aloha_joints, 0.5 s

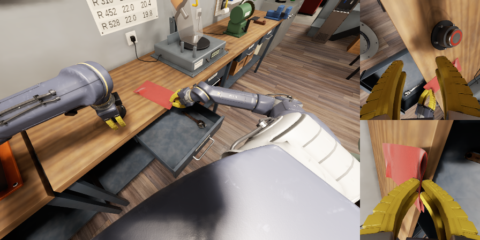R joints 15 61 -31 119 -156 55 104, 578 -358 908, 72 26 -65, -61 -22 -76, 1. L joints 81 13 -78 120 113 -133 52, 508 -34 1063, 38 -4 -93, 92 -9 38, 67. Camera 80 -44 1477, 49 -36 -79, -59 -81 0
[1.406, 0.234, -1.364, 2.087, 1.964, -2.315, 0.910, 0.61, 0.265, 1.071, -0.533, 2.085, -2.725, 0.957, 1.817, 0.01]

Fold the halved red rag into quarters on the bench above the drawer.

[1.406, 0.234, -1.364, 2.087, 1.964, -2.315, 0.910, 0.60, 0.553, 1.135, -0.591, 2.185, -2.626, 1.360, 1.758, 0.01]
